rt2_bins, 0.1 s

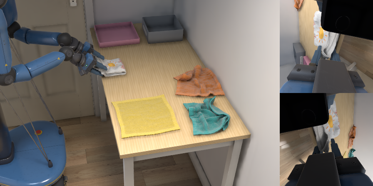R 504 -65 37, 79 7 -61, 62 -1 79, 31. L 505 45 36, 78 -10 -62, -62 1 -79, 33. Base. Camera 338 -1688 1093, 18 78 -60, 97 -22 0

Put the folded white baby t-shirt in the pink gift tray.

0 128 128 127 128 128 128 179 128 128 128 128 128 128 173 128 128 128
